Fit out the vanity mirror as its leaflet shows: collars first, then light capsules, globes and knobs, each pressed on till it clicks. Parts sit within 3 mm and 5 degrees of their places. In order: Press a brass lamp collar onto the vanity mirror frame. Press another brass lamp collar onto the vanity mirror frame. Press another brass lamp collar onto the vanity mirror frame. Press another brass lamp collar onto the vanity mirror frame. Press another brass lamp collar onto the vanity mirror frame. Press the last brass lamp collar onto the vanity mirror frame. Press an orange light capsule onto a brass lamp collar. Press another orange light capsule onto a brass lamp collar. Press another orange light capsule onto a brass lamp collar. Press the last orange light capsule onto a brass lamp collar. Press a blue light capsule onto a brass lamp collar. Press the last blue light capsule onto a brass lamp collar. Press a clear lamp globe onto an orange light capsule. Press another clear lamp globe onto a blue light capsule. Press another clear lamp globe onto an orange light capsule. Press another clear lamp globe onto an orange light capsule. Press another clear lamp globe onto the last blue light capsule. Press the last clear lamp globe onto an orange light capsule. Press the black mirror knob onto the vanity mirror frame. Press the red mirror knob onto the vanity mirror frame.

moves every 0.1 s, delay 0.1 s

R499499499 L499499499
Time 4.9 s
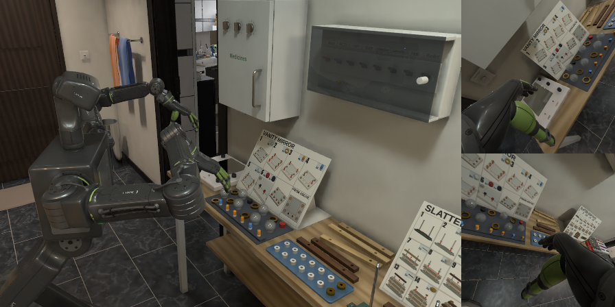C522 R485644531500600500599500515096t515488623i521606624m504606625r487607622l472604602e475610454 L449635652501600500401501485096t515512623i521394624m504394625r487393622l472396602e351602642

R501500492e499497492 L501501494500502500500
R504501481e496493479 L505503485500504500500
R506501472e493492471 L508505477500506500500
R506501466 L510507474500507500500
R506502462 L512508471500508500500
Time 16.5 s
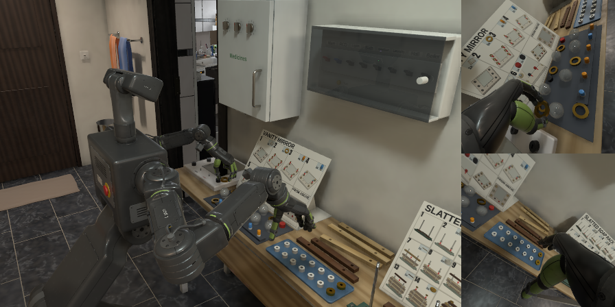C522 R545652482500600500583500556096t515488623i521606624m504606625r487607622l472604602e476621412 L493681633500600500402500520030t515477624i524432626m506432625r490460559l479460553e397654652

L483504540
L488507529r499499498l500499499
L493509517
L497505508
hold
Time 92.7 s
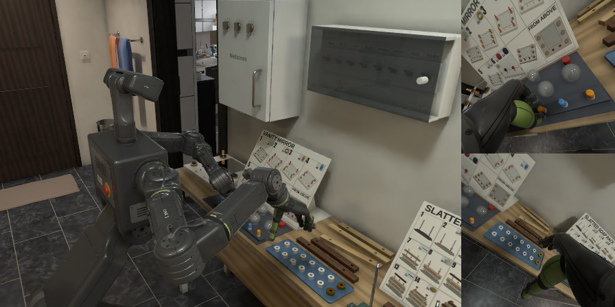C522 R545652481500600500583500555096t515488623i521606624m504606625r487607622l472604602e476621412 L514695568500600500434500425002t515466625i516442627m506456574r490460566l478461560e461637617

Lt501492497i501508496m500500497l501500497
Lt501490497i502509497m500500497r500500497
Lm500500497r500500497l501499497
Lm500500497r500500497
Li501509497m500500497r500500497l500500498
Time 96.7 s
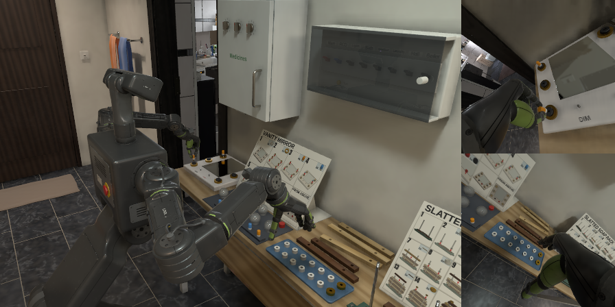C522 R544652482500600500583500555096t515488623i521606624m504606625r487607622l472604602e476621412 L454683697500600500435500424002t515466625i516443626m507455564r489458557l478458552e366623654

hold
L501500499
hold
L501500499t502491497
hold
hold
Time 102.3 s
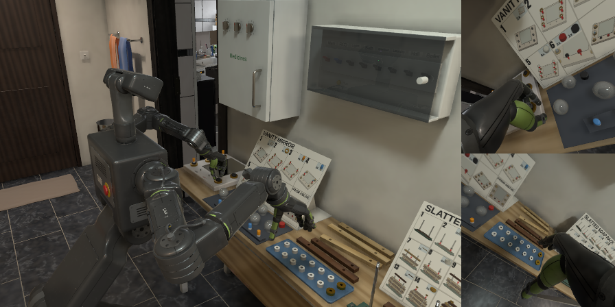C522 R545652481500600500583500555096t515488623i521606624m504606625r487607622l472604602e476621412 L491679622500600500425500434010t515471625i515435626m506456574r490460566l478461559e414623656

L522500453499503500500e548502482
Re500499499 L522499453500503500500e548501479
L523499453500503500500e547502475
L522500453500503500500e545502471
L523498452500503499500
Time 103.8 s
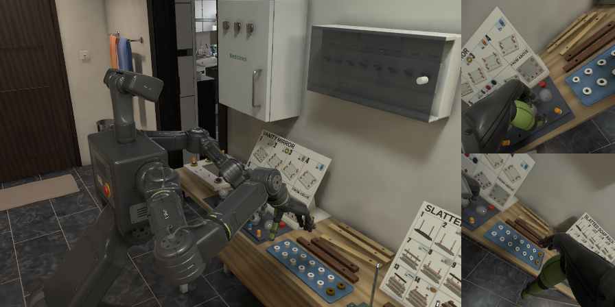C522 R545652481500600500583500555096t515488623i521606624m504606625r487607622l472604602e477621412 L528683547499600500417500445010t516471625i515435626m506456574r490460566l478461559e469631601

L503513494e501514489
L500506500e499511497
hold
hold
hold
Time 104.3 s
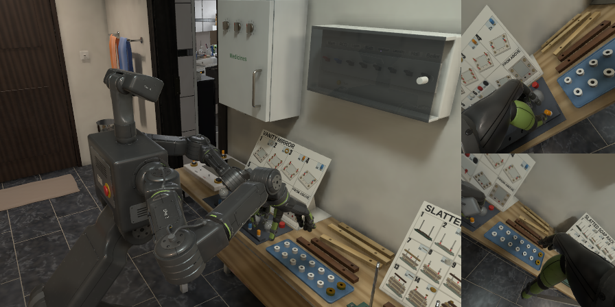C522 R545652481500600500583500555096t515488623i521606624m504606625r487607622l472604602e477621412 L529687546500600500416500445010t515471625i515435626m506456574r490460566l478461559e469635599

L499499500
hold
L498499501
hold
L498499501
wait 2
L499507501
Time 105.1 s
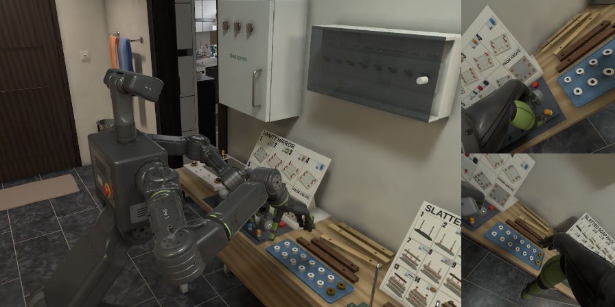C522 R545652481500600500583500555096t515488623i521606624m504606625r487607622l472604602e477621412 L529687546500600500416500445010t515471625i515435626m506456574r490460566l478461559e469635599

L499515502e498514497
L499517502e497518497
L499514501e497517496
L499510500500500500500
L499506500
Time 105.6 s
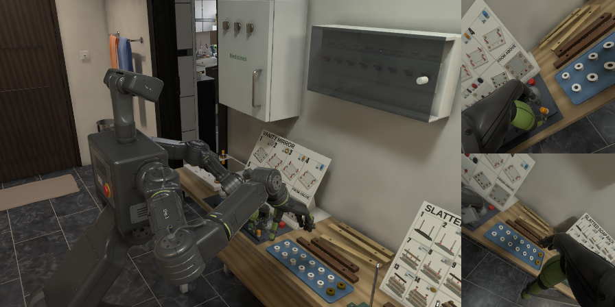C522 R545652481500600500583500555096t515488623i521606624m504606625r487607622l472604602e477621412 L529694546500600500416500445010t515471625i515435626m506456574r490460566l478461559e467643599

hold
L499500501
Lt500495500i501507500
hold
Lt500495500i501507500
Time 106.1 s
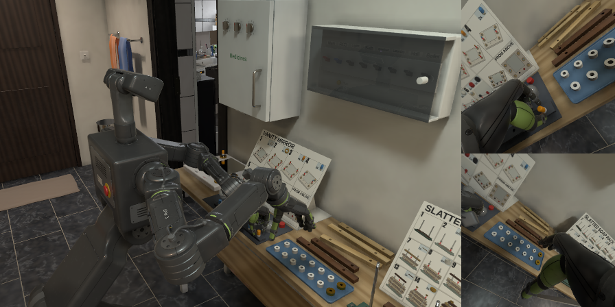C522 R545652481500600500583500555096t515488623i521606624m504606625r487607622l472604602e477621412 L529696546500600500416500445006t516469625i516439626m506456574r490460566l478461559e467643599

Lt500495500i501507500
Lt500497499i501505498
Lt500493497i501509496m500500498r500500498l501499498
Lt500491497m500500497r500500497
Lt500489497i501509497m500500497l501499497
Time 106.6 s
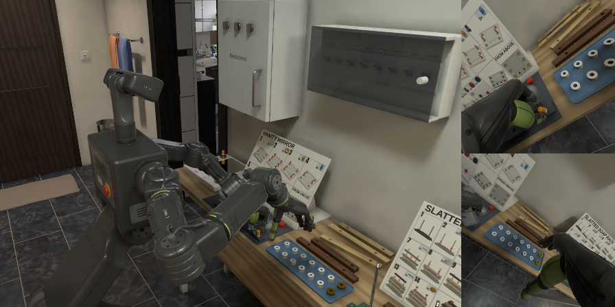C522 R545652481500600500583500555096t515488623i521606624m504606625r487607622l472604602e477621412 L529696546500600500416500445002t515467624i516443626m506456573r490460565l479461558e467643599

Lm500500497r500500497
Lt501491498m500500497r500500497l500500498
Lm500500497r500500497l500500498
L499498500
L499493500m500500497r500499497l500499498
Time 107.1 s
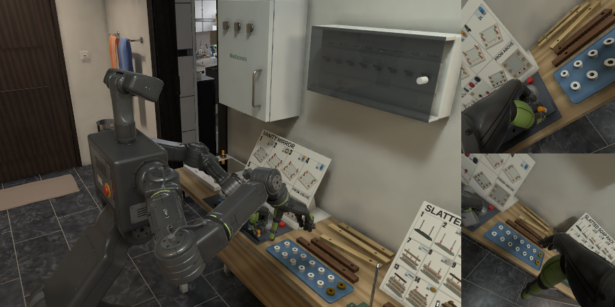C522 R545652481500600500583500555096t515488623i521606624m504606625r487607622l472604602e477621412 L529696546500600500416500445002t515466625i516443626m506456568r490460561l479460555e467643599

L499486500
L499476501
L499469503m500500497r500499498l500499498
L497471512
L495478524e496487522
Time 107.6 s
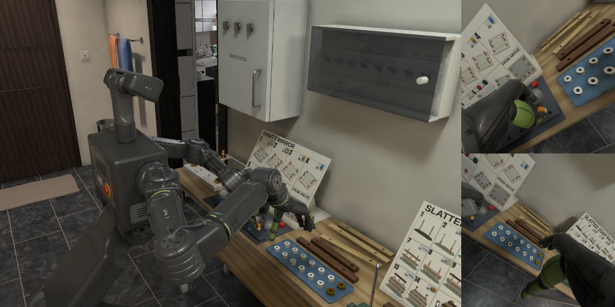C522 R545652481500600500583500555096t515488623i521606624m504606625r487607622l472604602e477621412 L528685547500600500416500445002t515466625i516443626m506455564r490459557l478459552e468638601

L492486539
L490493548
L489498553
L489499554e476499542
L489499553500499500500e474495540
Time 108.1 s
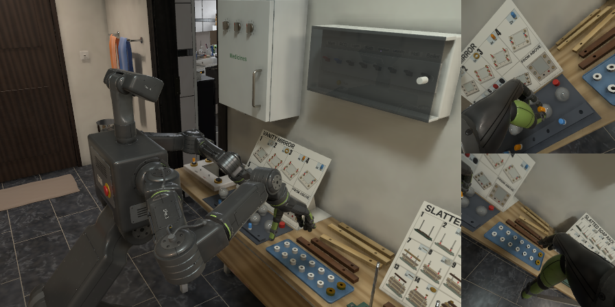C522 R545652482500600500583500556096t515488623i521606624m504606625r487607622l472604602e477621412 L524680570500600500416500445002t515466625i516443626m506455563r490458557l478458551e458636623

L488499552
L488500552
L489499553
L489499553
L489499554e467495526
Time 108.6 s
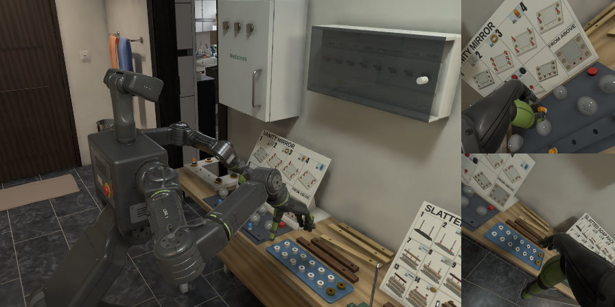C522 R545652481500600500583500555096t515488623i521606624m504606625r487607622l472604602e476621412 L518680599500600500417500444002t515466625i516443626m506455563r490458557l478458551e441635642

L489499553e467494523
L488499553500499500500e466495521
L489499553
L489499554
L490499553t502491497r500499500
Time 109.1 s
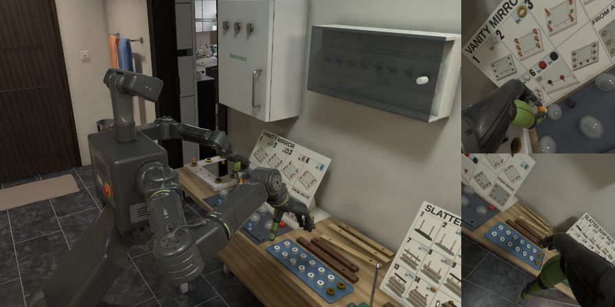C522 R545652481500600500583500555096t515488623i521606624m504606625r487607622l472604602e476621412 L513680628500600500417500444002t515466625i516443626m506455563r490458557l478458551e422633652

L492500553
L496500554
L502499553500499500500e492496503
L512499550e506496499
L522499546e517497495
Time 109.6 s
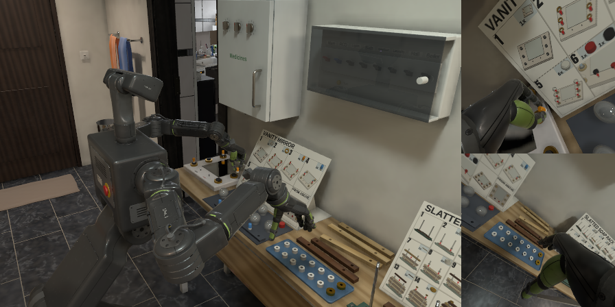C522 R545652482500600500583500555096t515488623i521606624m504606625r487607622l472604602e476621412 L511680657500600500418499443002t516466624i516443626m506455563r490458557l478458551e416631655

L527501540e526500491
L528503533e530501488
L521507522
L512508511
L504505504
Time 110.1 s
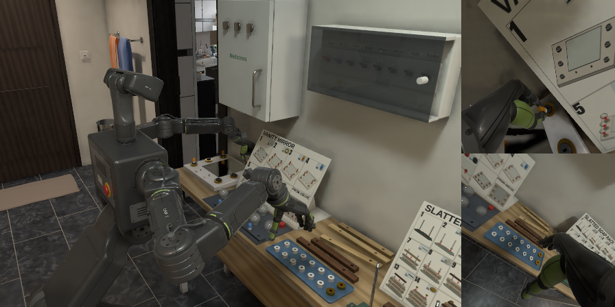C522 R545652482500600500583500555096t515488623i521606624m504606625r487607622l472604602e476621412 L524683674499600499418499443002t516466624i516443626m506455563r490458557l478458551e428632650

hold
hold
hold
L499503500501500499500
L499505500502500498500
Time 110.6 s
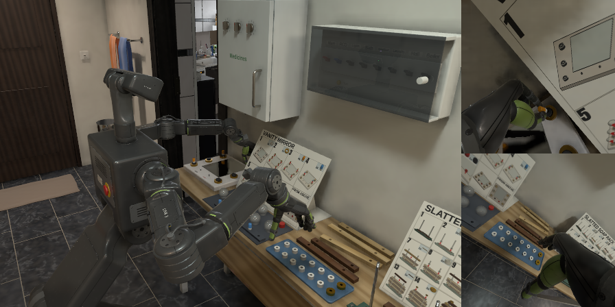C522 R545652481500600500583500555096t515488623i521606624m504606625r487607622l472604602e476621412 L524683675500600500418500443002t516466624i516443626m506455563r490458557l478458551e428633650

L498505500
L498503500
L499502500
L499502501
L499502500
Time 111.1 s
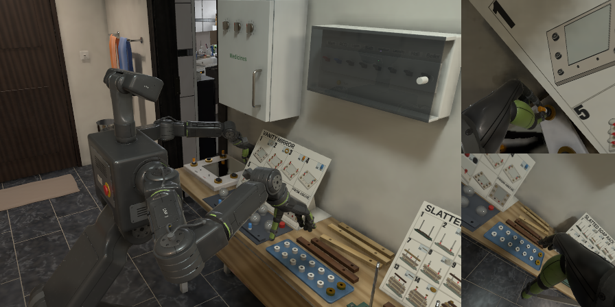C522 R545652482500600500583500555096t515488623i521606624m504606625r487607622l472604602e476621412 L524686675501600502418502443002t516466624i516443626m506455563r490458557l478458551e428634650

L499501500
hold
hold
L499502500t500492498i501508498
L499504500t500495499i501505499m500500502r500500501l501501501
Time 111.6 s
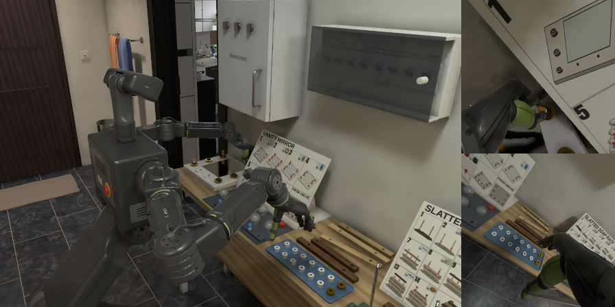C522 R545652482500600500583500555096t515488623i521606624m504606625r487607622l472604602e476621412 L524687675501600501418502443002t516466624i516443626m506455563r490458557l478458551e428635650

L498504500m500500503r500501502l501501502
L498504500t500494498r500501502l501501503
Li501506498m500500502r500501502
Lt500493498i501507498r500500501
L499500500t500492498i501508497
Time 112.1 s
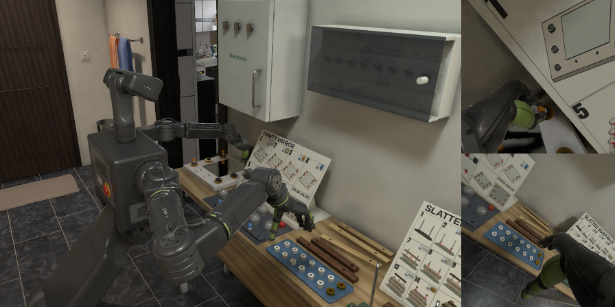C522 R545652481500600500583500555096t515488623i521606624m504606625r487607622l472604602e476621412 L524688675502600502418502443002t515466624i516443626m506456567r490459560l479460554e428635650

L499498500t501491498m500500499r500499499l500500499
L499498500i502509497m500500498r500499498l500499498
hold
Li501509497m500500498r499499498
L499498500l500500499
hold
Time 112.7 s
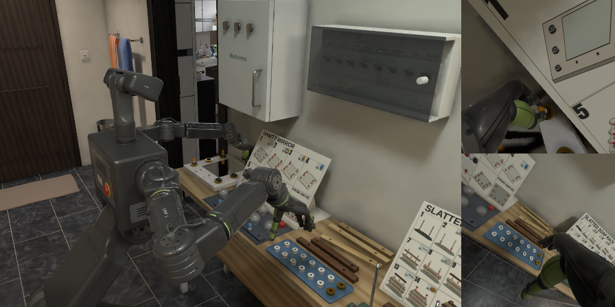C522 R545652482500600500583500555096t515488623i521606624m504606625r487607622l472604602e476621412 L524688675501600501418502443002t516466625i516443626m506455564r490457557l478459552e428635650

hold
hold
L499497500
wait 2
L499498500t500493498i501507498
L499499500t500498499i500502499
Lt500501500i500499500
Lt500503500i499497500
Lt500505500i499495500
Lt500505500i499494500m500499503r500500503l500500502
Lt500501500m500499504r500502506l500501503
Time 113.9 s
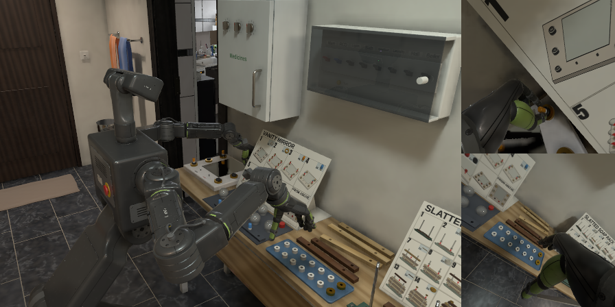C522 R545652481500600500583500555096t515488623i521606624m504606625r487607622l472604602e476621412 L525688675501600501418502443008t515470625i515439626m506455564r490457557l478459552e428635650

Li500498500m500500505r500501504
L498500500m500502505r500500503l501503504
L498501500m500502504r500500502l501502503
Lm500501504l501501503
Lr500500502
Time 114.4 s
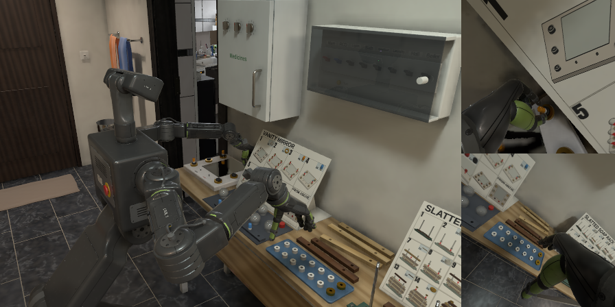C522 R545652481500600500583500555096t515488623i521606624m504606625r487607622l472604602e476621412 L524688675501600501418502443009t515471625i515435626m507457572r490458563l479462557e428635650

Lr500500502
Ll500500501
L498494500r500501501
L499486501499500501500l500499501
L494479496498501502500
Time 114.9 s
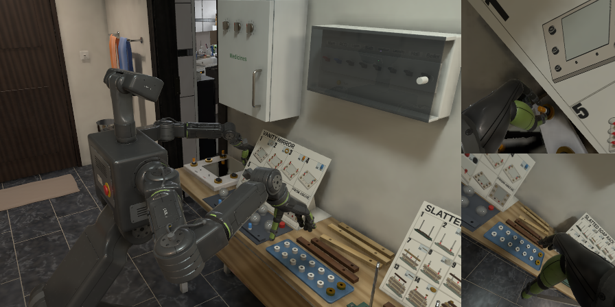C522 R545652482500600500583500555096t515488623i521606624m504606625r487607622l472604602e476621412 L524686675501600501418501443009t515471625i515435626m507457574r490459566l478461559e428634650

L486478487499504501500
L476483476500506500500e472492513
L467491466500507500500e465494514
L466497458499508500500
L470500451499508500500
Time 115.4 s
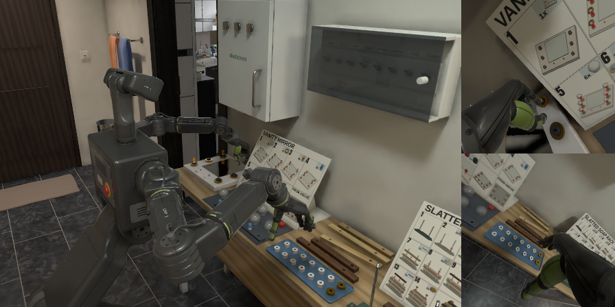C522 R545652481500600500583500555096t515488623i521606624m504606625r487607622l472604602e476621412 L512679660500600501412501452009t515471625i515435626m507457574r490459566l478461559e413631656

L478500447499508501500
L483500446499509501500
L487500444499509501500
L490500443499509500500e508500498
L491499444500508500500
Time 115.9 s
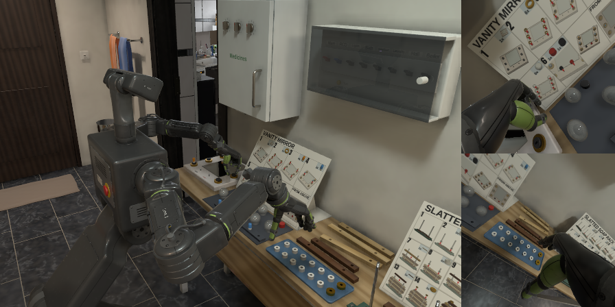C522 R545652481500600500583500555096t515488623i521606624m504606625r487607622l472604602e476621412 L504679631500600500406500467009t515471625i515435626m507457574r490459566l478461559e410632656

L491499445500508500500
L492500444499508501500
L492501444499508501500
L493505448500508500500e526504490
L493511453500507500500
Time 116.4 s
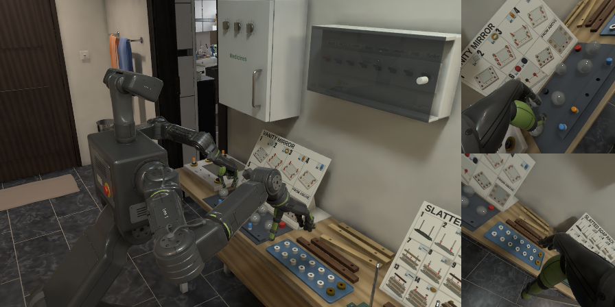C522 R545652481500600500583500555096t515488623i521606624m504606625r487607622l472604602e476621412 L500680601500600501402500481009t515471625i515435626m507457574r490459566l478461559e422635652

L494515465499505500500
L496517481
L498513493
hold
hold
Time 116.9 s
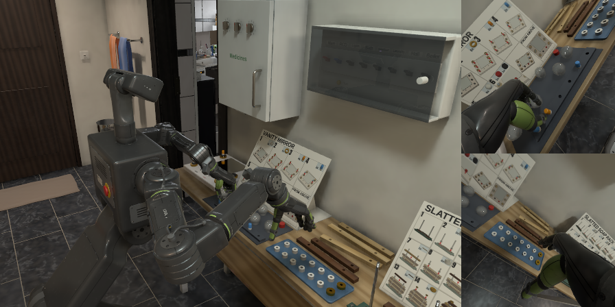C522 R545652481500600500583500555096t515488623i521606624m504606625r487607622l472604602e476621412 L498687590500600500401500485009t515471625i515435626m507457574r490459566l478461559e427639649

hold
hold
hold
L500499502
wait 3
L500508501
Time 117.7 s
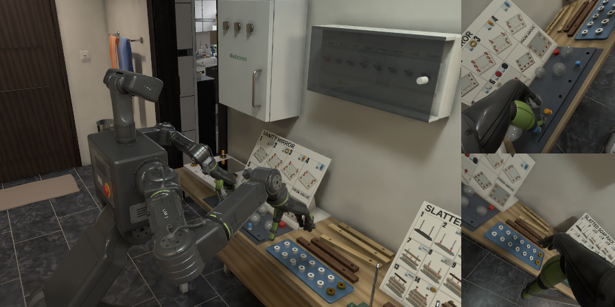C522 R545652481500600500583500555096t515488623i521606624m504606625r487607622l472604602e476621412 L499687591500600500401500485009t515471625i515435626m507457574r490459566l478461559e427639649

L500516501
L500517501
L499513501
L499510500
L499507500
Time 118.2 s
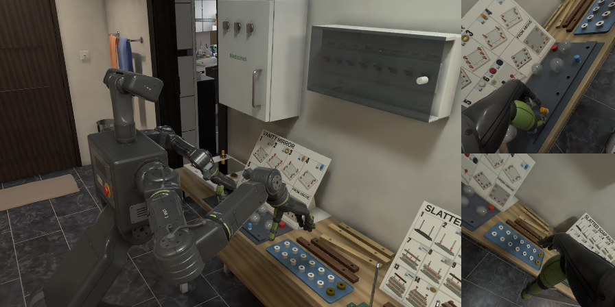C522 R545652481500600500583500555096t515488623i521606624m504606625r487607622l472604602e476621412 L499694591500600500401500485009t515471625i515435626m507457574r490459566l478461559e426644648

hold
hold
Lt500494500i501507500
hold
Lt500495500i501507500
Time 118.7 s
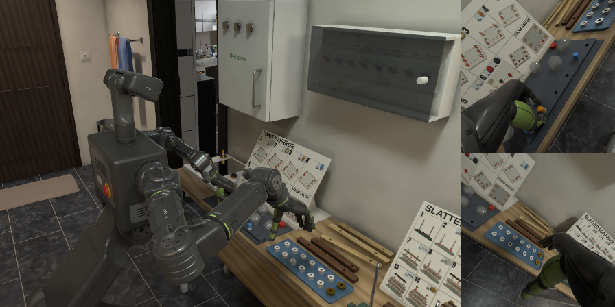C522 R545652481500600500583500555096t515488623i521606624m504606625r487607622l472604602e476621412 L499696591500600500401500485005t515468625i516439626m507457574r490459566l478461559e426644648

Lt499497500i500506500
Lt500495498i501506498
Lt501491497i502510496m500500497r500500497l501500497
Li501508496
Lt501489497i501510497m500500497r500500497
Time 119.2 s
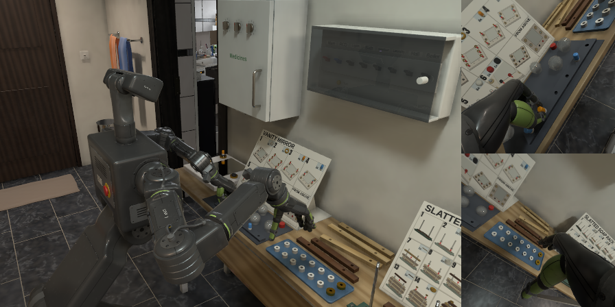C522 R545652481500600500583500555096t515488623i521606624m504606625r487607622l472604602e476621412 L499695591500600500401500485001t515466624i517443626m507457572r490459564l479461558e426644648

Lt501490497m500500497r500500497l501500498
Lm500500497l501500498
hold
Lm500500497r500499497l500500498
L499494501
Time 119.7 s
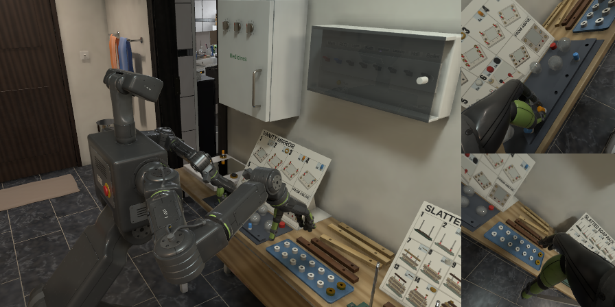C522 R545652481500600500583500555096t515488623i521606624m504606625r487607622l472604602e476621412 L499696591500600500401500485001t515465624i516442626m507456568r490460561l479461555e426644648

L499488501
L500479501m500499498r500499498l500499498
L499472502e503483503
L498471508e498480506
L496476517
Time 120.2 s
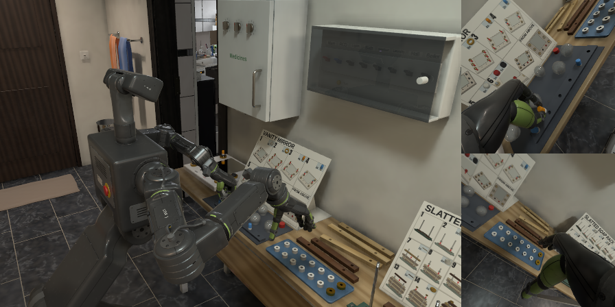C522 R545652481500600500583500555096t515488623i521606624m504606625r487607622l472604602e476621412 L499686592500600500401500485001t515465624i516442626m507455565r490458557l478460552e426638650

L493484531
L491491544
L490496551500499500500
L490499551
L490500550500499500500e463491508
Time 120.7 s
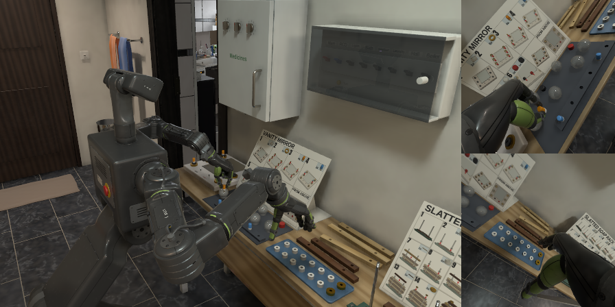C522 R545652482500600500583500556096t515488623i521606624m504606625r487607622l472604602e476621412 L495680612500600500401500485001t515465624i516442626m507455565r490458557l478460552e408633657

L491499549
L491499550
L490501549500499500500
L490503546
L492504539
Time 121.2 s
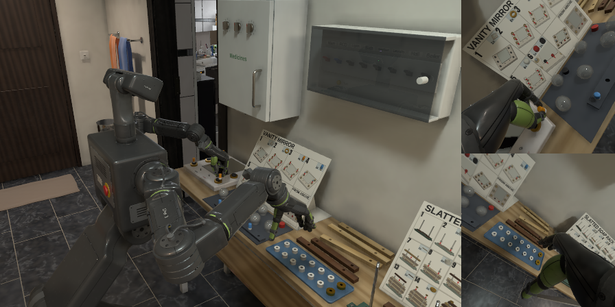C522 R545652481500600500583500555096t515488623i521606624m504606625r487607622l472604602e476621412 L490680639500600500401500483001t515465624i516442626m507455565r490458557l478460552e392630658

L495506528
L497508516
hold
L499501501
hold
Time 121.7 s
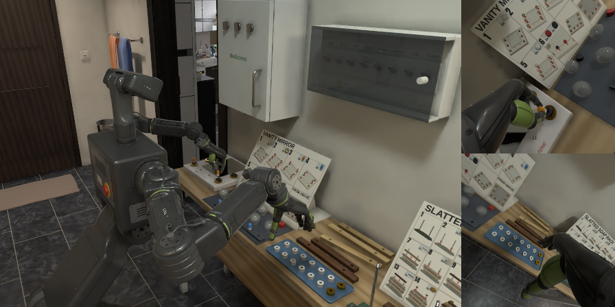C522 R545652481500600500583500555096t515488623i521606624m504606625r487607622l472604602e476621412 L488683649500600500401500483001t515465624i516442626m507455565r490458557l478460552e389631658

hold
hold
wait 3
L500503500500500497500
L500505499500500495500
L499505499500500496500
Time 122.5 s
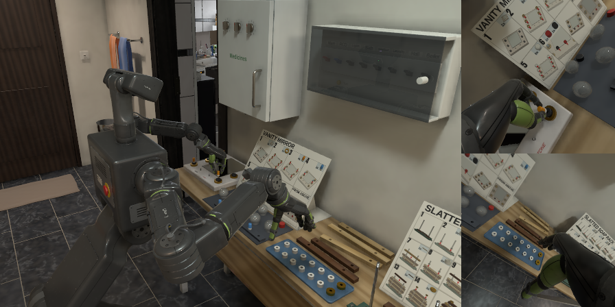C522 R545652481500600500583500555096t515488623i521606624m504606625r487607622l472604602e476621412 L488685649503600500401503483001t515465624i516442626m507455565r490458557l478460552e387631658

L499503500
L500503500
L500503500
L500502500
L499502500
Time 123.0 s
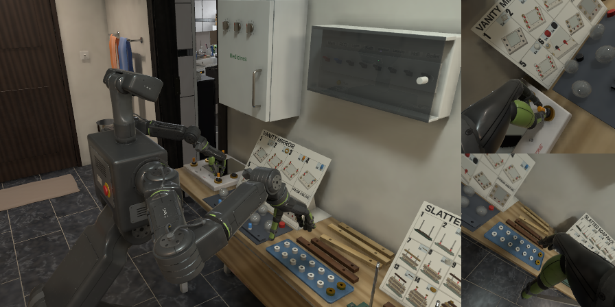C522 R545652481500600500583500555096t515488623i521606624m504606625r487607622l472604602e476621412 L488686649505600500402505483001t515465624i516442626m507455565r490458557l478460552e387632658

hold
hold
hold
L500502500
L500504500
L500504500
